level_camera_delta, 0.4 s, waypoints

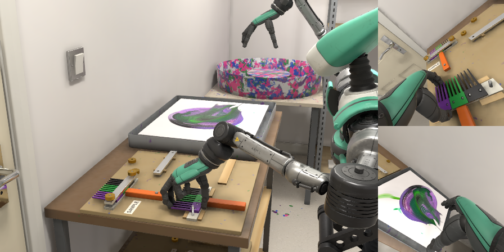R 271 244 1681, 0 100 0, -96 0 26, 96, tips 15 -12 123, 21 106 124, 4 106 125, -13 107 122, -28 104 102. L -6 546 998, 0 100 -1, 99 0 -14, 68, tips 15 -5 124, 24 -85 125, 6 -89 125, -10 -43 55, -22 -42 51. Base. Camera 577, 0 32 95, 100 0 0

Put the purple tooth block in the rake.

R500500500 L500500500500500500501t500501500i500499500m500499500r500501500l501500500 B500500500
